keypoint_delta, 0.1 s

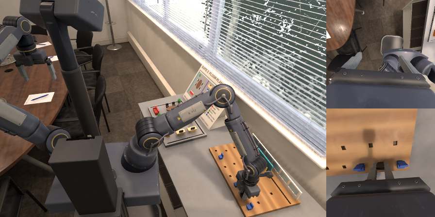R 358 919 504, 0 100 0, 23 0 -97, 20. L -558 444 803, 0 100 0, 100 0 8, 110. Base. Camera 958, -1 62 79, 100 2 0

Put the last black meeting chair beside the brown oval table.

R500497500504499481495500519 L500500500
